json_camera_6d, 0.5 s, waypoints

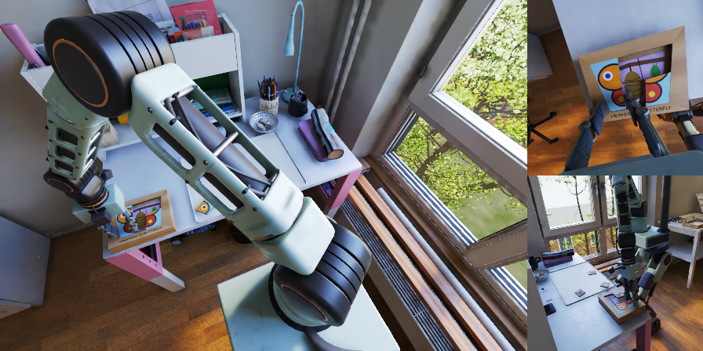R -429 161 703, -11 59 80, 91 -26 32, 45. Base. Head -22 55. Camera 729, 0 -57 -82
{"arm": {"position": [-0.429, 0.161, 0.703], "rotation": [-0.400, -0.760, 0.512, 0.910, -0.264, 0.318], "gripper": 0.045}, "base": [0.000, 0.000, 0.000], "head": [-0.383, 0.960]}

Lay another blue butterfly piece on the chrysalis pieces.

{"arm": {"position": [-0.420, 0.141, 0.693], "rotation": [-0.412, -0.756, 0.509, 0.905, -0.276, 0.323], "gripper": 0.064}, "base": [0.000, 0.000, 0.000], "head": [-0.384, 0.960]}
